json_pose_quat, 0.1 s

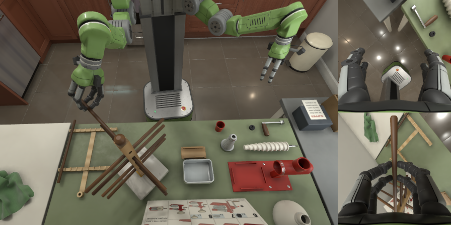R 586 -326 344, 35 -41 -84, -54 64 -54, 7, tips 18 -11 147, 18 12 147, -18 12 147, -18 -12 146. L 402 488 210, 15 13 -98, 71 -71 2, 126, tips 18 74 147, 18 -74 147, -18 -74 147, -18 74 147. Base. Camera 953 -60 854, -50 4 -86, 11 99 -2
{"right": {"position": [0.586, -0.326, 0.344], "rotation": [0.098, -0.328, 0.901, -0.266], "gripper": 0.007, "thumb": [0.018, -0.011, 0.147], "index": [0.018, 0.012, 0.147], "middle": [-0.018, 0.012, 0.147], "ring": [-0.018, -0.012, 0.146]}, "left": {"position": [0.402, 0.488, 0.210], "rotation": [0.030, -0.919, -0.381, -0.095], "gripper": 0.126, "thumb": [0.018, 0.074, 0.147], "index": [0.018, -0.074, 0.147], "middle": [-0.018, -0.074, 0.147], "ring": [-0.018, 0.074, 0.147]}, "base": [0.000, 0.000, 0.000]}

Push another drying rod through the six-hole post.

{"right": {"position": [0.590, -0.323, 0.344], "gripper": 0.000, "thumb": [0.018, -0.004, 0.144], "index": [0.018, 0.001, 0.143], "middle": [-0.018, 0.002, 0.142], "ring": [-0.018, -0.003, 0.143]}}
